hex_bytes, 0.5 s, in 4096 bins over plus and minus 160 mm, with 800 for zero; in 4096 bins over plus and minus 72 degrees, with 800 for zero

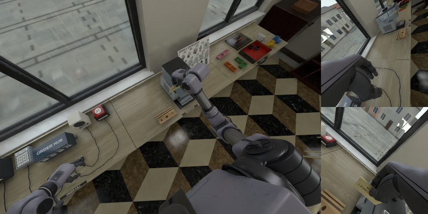R 100 592 413, 0 100 0, -64 0 77, 0, tips 15 38 124, 21 52 125, 5 51 125, -12 42 56, -28 39 51. L -452 693 -90, 0 100 0, -18 0 -98, 32, tips 15 -23 125, 23 -70 125, 5 -70 125, -11 -40 66, -27 -38 60. Base. Camera 997, 0 92 39, 100 0 0

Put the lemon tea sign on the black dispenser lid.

19D7D7848800800800FFB800800800800800800800800800800800800800800800800800800800800800AA0800800800800800800800800800800800800800800800800800800
